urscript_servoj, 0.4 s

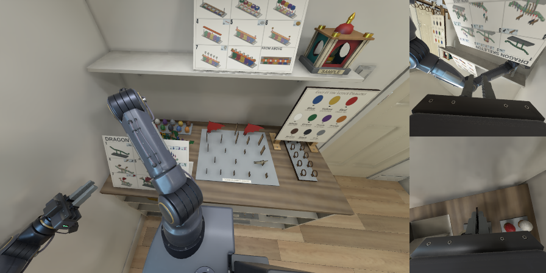R joints 36 42 -26 58 25 55 123, 484 -655 159, 35 -2 -94, -13 -99 -2, 4. L joints -4 78 37 72 45 69 63, 398 -231 271, -56 -82 14, 82 -57 -8, 18. Torso joints 531. Base. Head -86 49. Camera -21 -80 761, 5 -65 -76, -100 -7 0
servoj([0.6290, 0.7275, -0.4598, 1.0126, 0.4423, 0.9683, 2.1407]) # right
rq_move(247) # right
servoj([-0.0720, 1.3626, 0.6454, 1.2565, 0.7817, 1.1999, 1.1016]) # left
rq_move(213) # left
set_torso([0.531])
set_base([0.000, 0.000, 0.0000])
set_head([-1.4986, 0.8635])

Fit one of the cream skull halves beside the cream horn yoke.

servoj([0.6488, 0.7437, -0.4454, 0.9992, 0.4574, 0.9807, 2.1239]) # right
rq_move(255) # right
set_head([-1.4972, 0.8632])
